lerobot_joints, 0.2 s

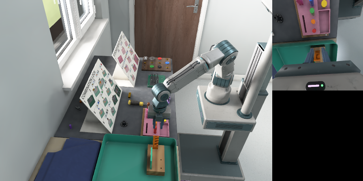R joints -70 37 -38 90 24 62 116, 454 385 151, 0 0 -100, -100 0 0, 26. Torso joints 469. Base. Camera 492 1189 1005, 7 -79 -61, -100 -9 0
{"j1.pos": -70.0, "j2.pos": 36.6, "j3.pos": -37.9, "j4.pos": 89.6, "j5.pos": 24.4, "j6.pos": 62.1, "j7.pos": 116.0, "grip.pos": 24, "t1.pos": 469.3, "forward.pos": 0.0, "left.pos": 0.0, "turn_left.pos": 0.0}

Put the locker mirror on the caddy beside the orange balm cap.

{"j1.pos": -68.9, "j2.pos": 42.0, "j3.pos": -36.2, "j4.pos": 77.4, "j5.pos": 25.6, "j6.pos": 68.3, "j7.pos": 119.9, "grip.pos": 24, "t1.pos": 469.2, "forward.pos": 0.0, "left.pos": 0.1, "turn_left.pos": 0.0}
